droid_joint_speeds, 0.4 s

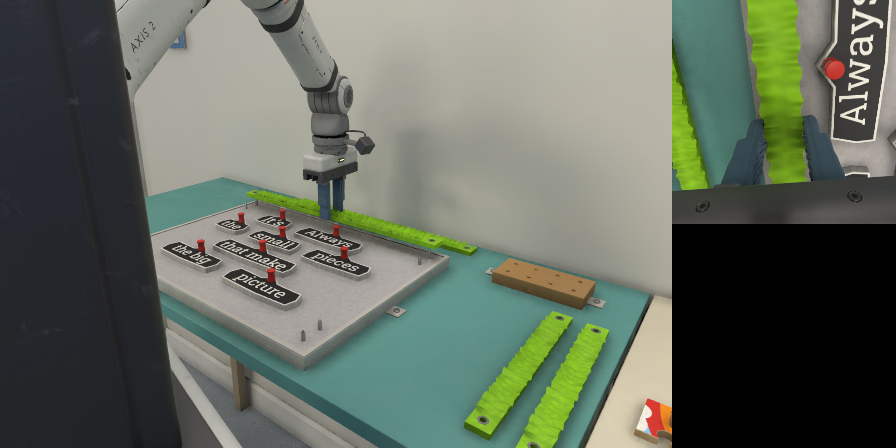R joints 62 47 84 0 49 104, 356 -550 857, 0 -1 -100, -25 97 0, 29. Torso joints 482. Base. Camera -386 -16 1183, 75 -55 -36, -59 -81 0

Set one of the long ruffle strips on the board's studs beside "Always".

[0.00, 0.01, 0.00, 0.00, -0.01, 0.02, 0.78, 0.000, 0.000, 0.000, 0.000]
